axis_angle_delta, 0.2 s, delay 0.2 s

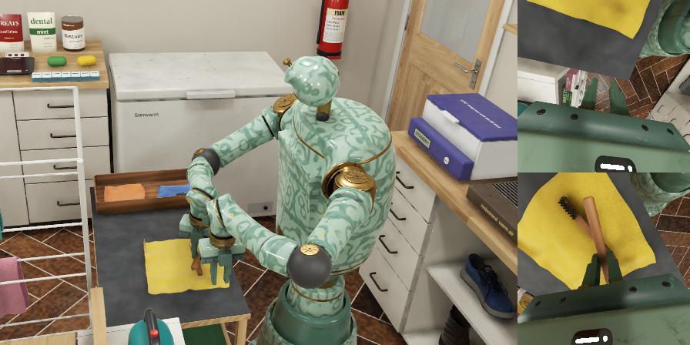R 413 37 56, 1 -7 -100, -89 45 -4, 14. L 394 216 114, -1 0 -100, -100 0 1, 22. Base. Camera 712 1371 1132, -28 -82 -50, -96 28 8

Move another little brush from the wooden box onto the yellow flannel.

right position: -0.1 0.7 -1.0; rotation: 0.01 0.05 1.00 16.8; gripper: 0.0
left position: 0.0 0.0 0.0
base: 0.0 0.0 0.0
